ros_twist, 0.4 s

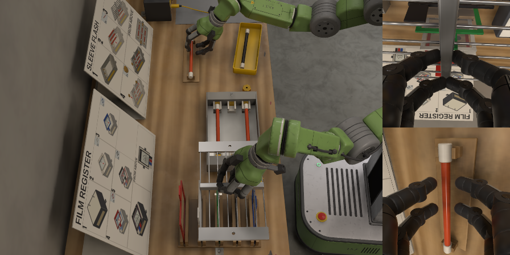R 701 -225 42, 53 4 -85, -84 -7 -53, 20, tips 19 -18 147, 18 18 147, -18 18 147, -18 -19 147. L 550 424 253, 47 3 -88, -9 100 -1, 8, tips 18 12 146, 18 -12 146, -18 -5 143, -18 5 143. Base. Camera 540 963 1349, 9 -54 -84, -99 -9 -4

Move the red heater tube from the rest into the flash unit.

right_twist: {linear: {x: 0.018, y: 0.002, z: -0.030}, angular: {x: 0.00, y: 0.00, z: 0.00}}
right_gripper: {position: 0.006}
right_thumb: {thumb_x: 0.000, thumb_y: 0.014, thumb_z: 0.000}
right_index: {index_x: 0.000, index_y: -0.014, index_z: 0.000}
right_middle: {middle_x: 0.000, middle_y: -0.012, middle_z: 0.000}
right_ring: {ring_x: 0.000, ring_y: 0.017, ring_z: -0.001}
left_twist: {linear: {x: 0.000, y: 0.000, z: 0.000}, angular: {x: 0.00, y: 0.00, z: 0.00}}
left_gripper: {position: 0.000}
left_thumb: {thumb_x: 0.000, thumb_y: 0.000, thumb_z: 0.000}
left_index: {index_x: 0.000, index_y: 0.000, index_z: 0.000}
left_middle: {middle_x: 0.000, middle_y: 0.000, middle_z: 0.000}
left_ring: {ring_x: 0.000, ring_y: 0.000, ring_z: 0.000}
cmd_vel: {linear: {x: 0.000, y: 0.000}, angular: {z: 0.000}}
